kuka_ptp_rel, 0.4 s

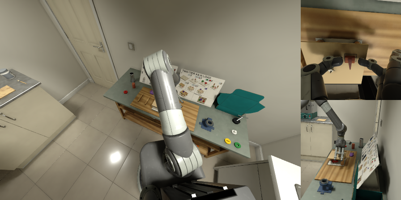R joints -14 49 -37 104 28 47 67, 577 -144 104, -2 -3 -100, -57 -82 3, 40, tips 0 -33 157, 30 120 161, 0 30 160, -30 124 157. Torso joints 845. Base. Camera 14 144 906, 60 -10 -80, -17 -99 0

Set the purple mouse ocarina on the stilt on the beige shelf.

PTP_REL {A1 -1.67, A2 -3.03, A3 -2.25, A4 0.30, A5 -3.40, A6 3.30, A7 0.77}
GRIP(39.5)
SET_index({index_x 0.0, index_y 4.5, index_z -3.6})
